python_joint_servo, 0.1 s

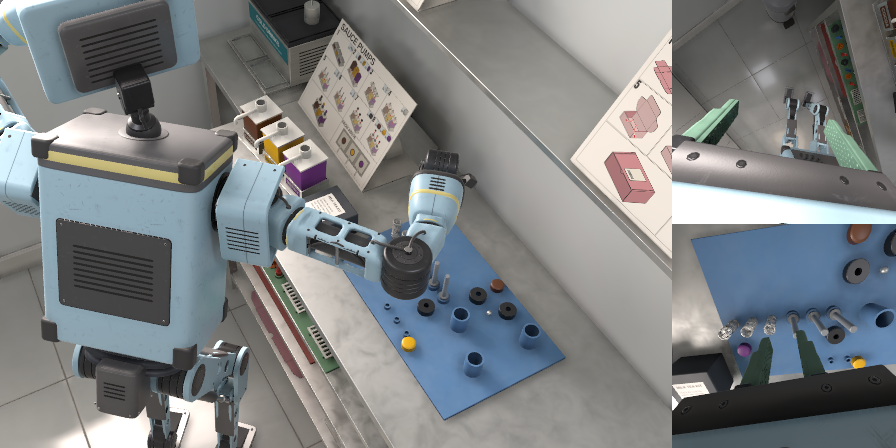R joints 113 110 -90 110 -90 88 43, 282 -604 159, -1 0 -100, -68 -73 0, 32. L joints 139 53 -70 118 123 -115 75, 357 243 408, 0 0 -100, 0 -100 0, 110. Torso joints 413. Base. Camera -948 -633 1578, 64 14 -76, 22 -97 1
right.servo_j([1.978, 1.919, -1.567, 1.923, -1.571, 1.534, 0.751])
right.gripper.move(0.032)
left.servo_j([2.419, 0.920, -1.221, 2.062, 2.141, -2.007, 1.316])
left.gripper.move(0.110)
torso.move(0.413)
base.move(0.000, 0.000, 0.000)

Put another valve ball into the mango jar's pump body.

right.servo_j([1.977, 1.983, -1.603, 1.817, -1.573, 1.501, 0.650])
left.servo_j([2.414, 0.922, -1.223, 2.065, 2.138, -2.004, 1.315])
torso.move(0.415)
